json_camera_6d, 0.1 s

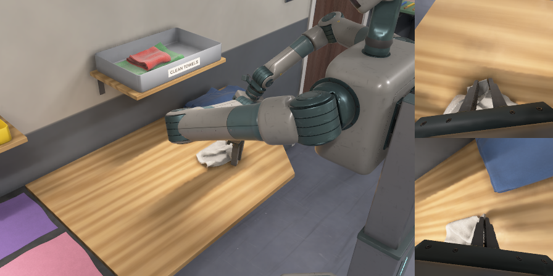R 111 -53 1762, -44 73 52, 84 13 53, 3. L 117 88 1657, -7 77 63, -47 53 -70, 29. Base. Camera 1015, 0 -83 -56
{"right": {"position": [0.111, -0.053, 1.762], "rotation": [-0.322, -0.667, 0.671, 0.839, 0.127, 0.529], "gripper": 0.003}, "left": {"position": [0.117, 0.088, 1.657], "rotation": [0.878, 0.348, -0.327, -0.473, 0.534, -0.701], "gripper": 0.029}, "base": [0.000, 0.000, 0.000]}

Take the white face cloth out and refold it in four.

{"right": {"position": [0.111, -0.053, 1.763], "rotation": [-0.322, -0.667, 0.672, 0.839, 0.128, 0.529], "gripper": 0.006}, "left": {"position": [0.118, 0.087, 1.660], "rotation": [0.879, 0.348, -0.327, -0.472, 0.533, -0.702], "gripper": 0.026}, "base": [0.000, 0.000, 0.000]}
